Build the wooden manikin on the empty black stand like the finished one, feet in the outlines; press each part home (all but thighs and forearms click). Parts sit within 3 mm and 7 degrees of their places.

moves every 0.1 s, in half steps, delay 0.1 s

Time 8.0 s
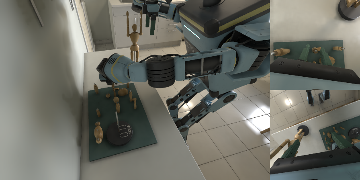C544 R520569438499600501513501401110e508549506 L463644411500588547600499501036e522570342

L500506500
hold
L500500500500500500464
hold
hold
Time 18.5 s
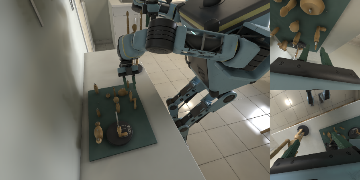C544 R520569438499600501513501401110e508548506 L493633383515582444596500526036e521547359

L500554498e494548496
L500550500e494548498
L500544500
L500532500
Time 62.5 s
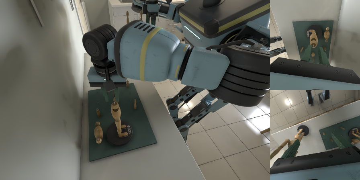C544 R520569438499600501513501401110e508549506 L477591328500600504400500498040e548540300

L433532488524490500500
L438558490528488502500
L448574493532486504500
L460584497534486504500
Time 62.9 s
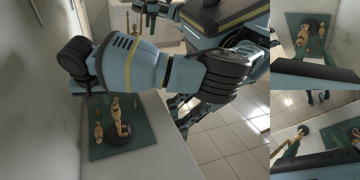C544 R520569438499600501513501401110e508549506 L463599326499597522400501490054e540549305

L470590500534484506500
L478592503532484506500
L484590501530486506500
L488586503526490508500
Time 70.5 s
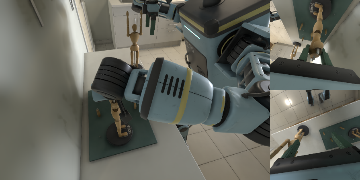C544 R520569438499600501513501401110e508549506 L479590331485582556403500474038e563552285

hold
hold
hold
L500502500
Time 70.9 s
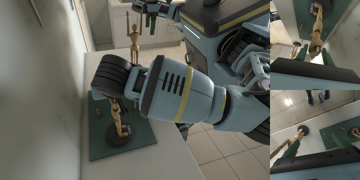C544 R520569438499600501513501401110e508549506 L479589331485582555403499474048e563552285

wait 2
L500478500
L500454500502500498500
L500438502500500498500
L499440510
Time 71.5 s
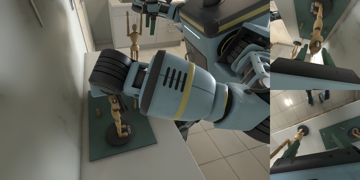C544 R520569438499600501513501401110e508549506 L479583331485582555403500474048e562549286

L496462534494504498500
L492494562488508497500
L489520583480512497500e451474539
L486534593476516495500
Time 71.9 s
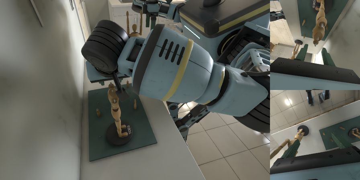C544 R520569438499600501513501401110e508549506 L478578340489586551403500478048e555544292

L486546593474518496500
L488560587470518496500
L489566579468520498500
L489572573468520498500
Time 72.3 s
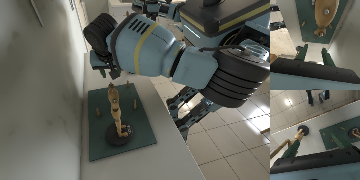C544 R520569438499600501513501401110e508548506 L475588360497595533400500491048e542542305

L490582565468520500500
L490588556468520502500
L491594546468520502500
L492598538470520502500
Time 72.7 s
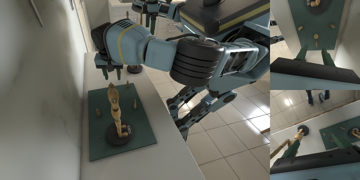C544 R520569438499600501513501401110e508548506 L473606373501600509400500507048e530545321

L492602530472518504500e466528566
L493602520474516506500e472532558
L495594510478514505500e481534545
L498582504482512505500
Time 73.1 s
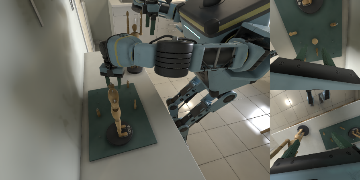C544 R520569438499600501513501401110e508549506 L471628378498599488402501520048e524552334

L498568500488508503500
L498554498492506503500
L498530498
L500510500498502500500
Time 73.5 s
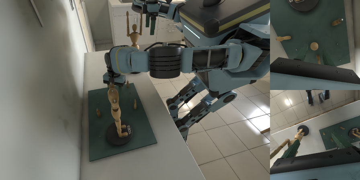C544 R520569438499600501513501401110e508549506 L471641378495598480403500526048e523558338

hold
hold
L502524500
L502546500
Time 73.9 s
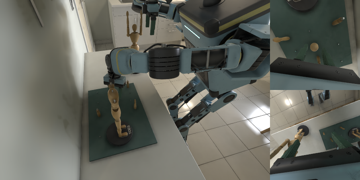C544 R520569438499600501513501401110e508549506 L471642378495598479403501526048e522559338

L502552500
L500540500
L500522500
L500506502
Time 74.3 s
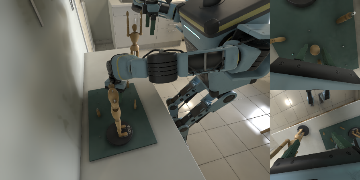C544 R520569438499600501513501401110e508549506 L471651378495598479403501526048e522564340

hold
L500500500500500500460
L500500500500500500460
L500500500500500500460
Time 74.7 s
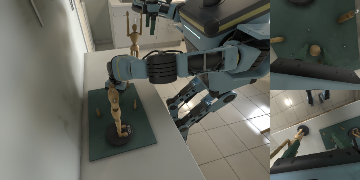C544 R520569438499600501513501401110e508549506 L471652378495598479403501526032e522564340

L500500500500500500468
hold
hold
L502478500
L502452500500502500500
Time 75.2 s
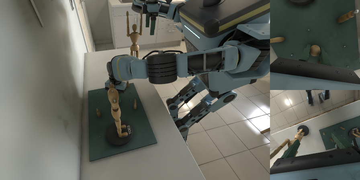C544 R520569438499600501513501401110e508549506 L472652378495598479403501526031e522564340

L506428496500510500500
L515418491500520500500
L525408486500528500500
L533404482500532500500e527428448
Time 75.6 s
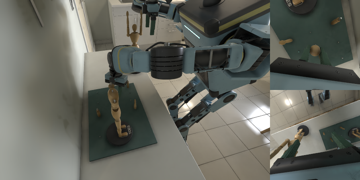C544 R520569438499600501513501401110e508549506 L474633377492598480408500539031e525552332

L538404476500534500500e533428446
L542408471498536498500
L540412464498538498500
L538422462500538498500
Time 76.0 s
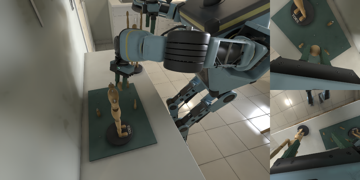C544 R520569438499600501513501401110e508548506 L482615372488598482419500559031e530541323

L535422456500538500500
L531422452500536500500
L525422445500536500500
L518424441500538498500
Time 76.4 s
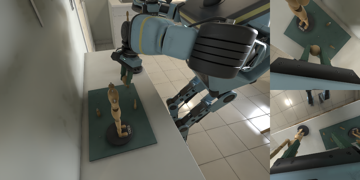C544 R520569438499600501513501401110e508548506 L490596361483598488441500581031e545532306

L508424432498538498500e557484451
L499426426498536500500e555490455
L487432423500532500500e546496463
L475438422500526500500e534498474
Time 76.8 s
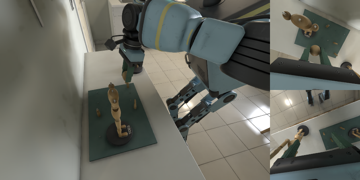C544 R520569438499600501513501401110e508548506 L490581345481598493465500594031e556530296

L466454430500518500500e517500487
L460466437498510500500
L461482449498504500500
L466494462
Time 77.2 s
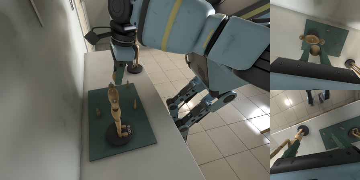C544 R520569438499600501513501401110e508548506 L482573332481598494474500596031e558530295

L479500479
hold
hold
hold
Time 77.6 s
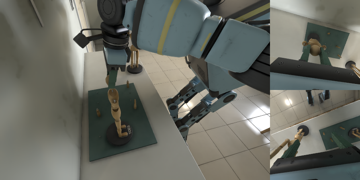C544 R520569438499600501513501401110e508549506 L479573329480598494474501596031e557531295

hold
L500504500
L500508500
L500510500
L500512500
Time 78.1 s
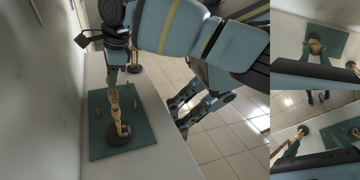C544 R520569438499600501513501401110e508548506 L480574329480598494474501596031e557531295

L500514500
L500516500
hold
hold
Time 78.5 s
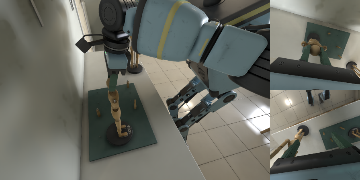C544 R520569438499600501513501401110e508548506 L480577329480598494474501596031e557532295

hold
L500510500
L498518500
L498524500
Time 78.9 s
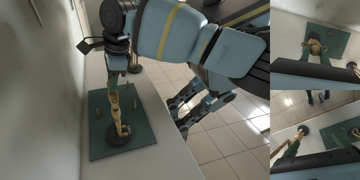C544 R520569438499600501513501401110e508548506 L479578329480598494473501596031e557533294

L498530500
L498532500
hold
hold
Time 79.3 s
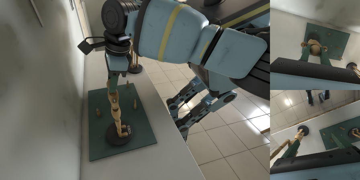C544 R521569439499600501513501401110e508549506 L479578329478597494473500596031e557533294

hold
L500512498
L502496498
L500494500
L502492500
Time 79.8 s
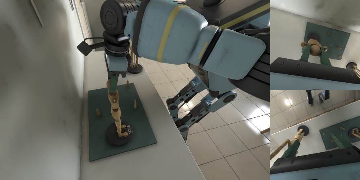C544 R520569438500600501513501401110e508549506 L479578329480598495473500596031e557533294

hold
hold
L500492500500502500512
hold
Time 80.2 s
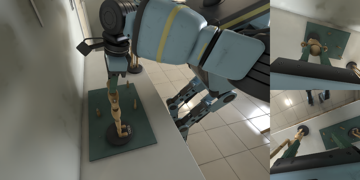C544 R520569438499600501513501401110e508548506 L479578329481598495474500596031e557533294

L500492500498500502500
L502502500
hold
hold
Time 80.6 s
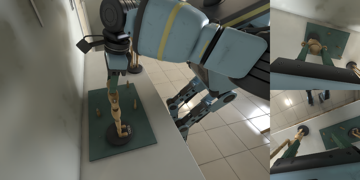C544 R520569438499600501513501401110e508548506 L480577329480598494474500597043e557533294

L500502500
hold
hold
L500478500
L500456500e499476512
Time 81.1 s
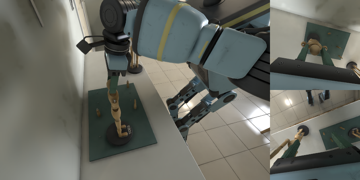C544 R520569438499600501513501401110e508549506 L480576329480598494474500597043e557532295

L506446504
L513454513500500500478
L532478532
L549504553500502498500
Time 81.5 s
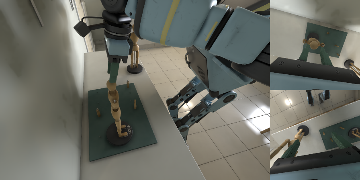C544 R520569438499600501513501401110e508549506 L483567332480598494474500597022e558528296

L558522570500510494500
L557532580503518490500
L553540587503522488500e483496515
L544542591503524486500e472494524
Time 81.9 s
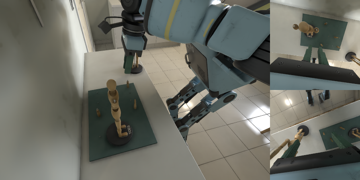C544 R520569438499600501513501401110e508549506 L495573349485599497485501599021e557527297

L538544591501528484500
L530550592501530482500
L522554592501532482500
L514556591499532482500
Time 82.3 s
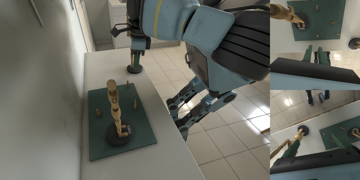C544 R520569438499600501513501401110e508549506 L501583369497600500507501600021e547529306

L506556589499532484500e437516570
L499558586497532484500e439520576
L491562582497530484500e441528580
L485564579495528486500
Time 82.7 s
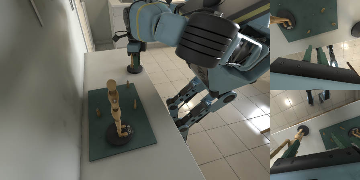C544 R520569438499600501513501401110e508549506 L501596387509600497530500595021e534533322

L479566577495528488500
L475568575495526488500
L470572568497520490500
L466576562498514494500
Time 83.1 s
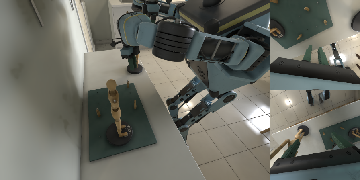C544 R520569438499600501513501401110e508549506 L496611403518598490547500588021e524543342

L466578556
L467580548
L472578536500500502500
L476574525
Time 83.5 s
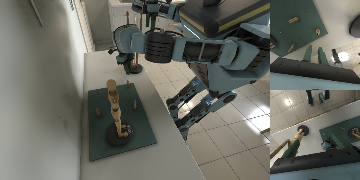C544 R520569438499600501513501401110e508549506 L490628414519598489550500586021e520555357

L485562513
L492550505
L496528502
L500510500
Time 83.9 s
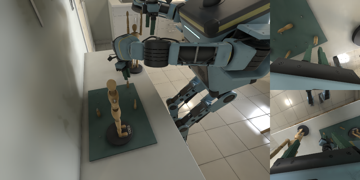C544 R520569438499600501513501401110e508549506 L488638416518598489550500587021e520562361

hold
hold
L500510500
L500520500
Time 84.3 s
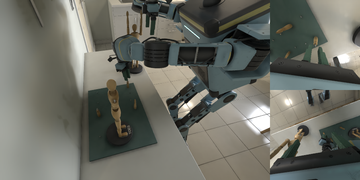C544 R520569438499600501513501401110e508549506 L488639416518598489550500587021e520563361

L500522500
L500518500500500498500
L500510500
hold
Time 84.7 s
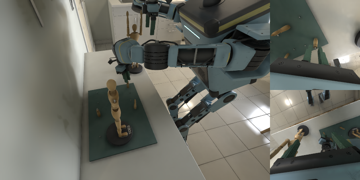C544 R520569438499600501513501401110e508549506 L488643416519598489550500587021e520565362

hold
L500500500500500500479
hold
hold
hold
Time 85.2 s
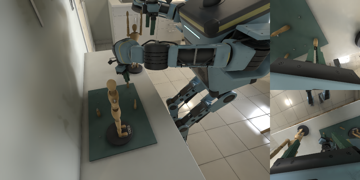C544 R520569438499600501513501401110e508549506 L488643416519598489550500587005e520565362

hold
hold
L500478500
L500454500500504500500
L498430498498510502500
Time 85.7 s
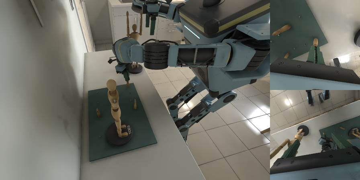C544 R520569438499600501513501401110e508549506 L488638416518598489551500586005e520562361

L500418498498516500500e502446496
L500406498500522500500e502440498
L502400496500526500500
L511400487500530498500
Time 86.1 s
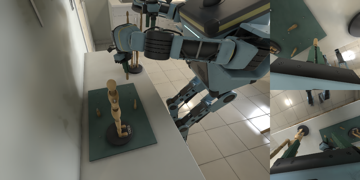C544 R520569438499600501513501401110e508549506 L488619415516598486564501577005e521550360

L522404471500532498500
L533412454500534500500
L540422440500534500500
L540432432500534498500
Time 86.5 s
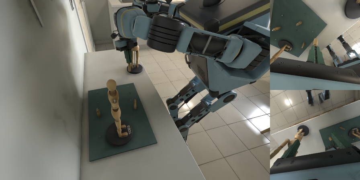C544 R520569438499600501513501401110e508549506 L494599406512598483581501559005e524538348

L537440426498536498500
L533444422498538498500
L531448418500536500500e535470422
L525452415500536500500e539476420
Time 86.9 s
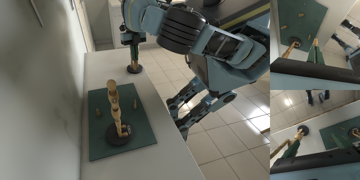C544 R520569438499600501513501401110e508549506 L501587390507598480594500535005e530531331

L519456413498536498500e543482421
L512458411498536498500e549476429
L508460408500536498500e556472431
L500460406500536500500e554484433
